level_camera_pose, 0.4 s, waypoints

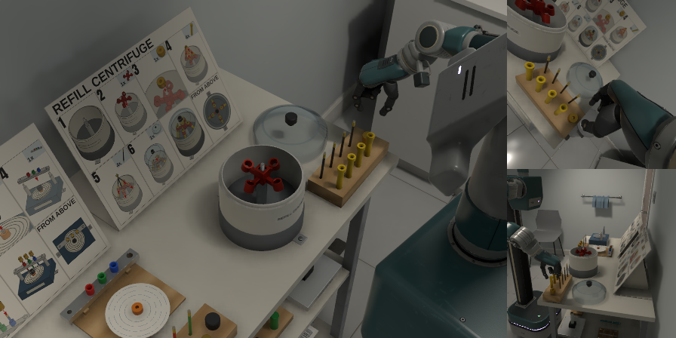R 269 1038 1136, 0 100 -1, -96 0 26, 20, tips 15 22 124, 15 71 125, 7 43 74, -10 40 66, -22 40 59. Base. Camera 1169, 1 74 68, 100 -1 0
R567760534500600499404500526020t500500500i500500500m500500500r500500500l500500500 B500500500

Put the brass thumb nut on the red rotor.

R568774533500600500403500525020
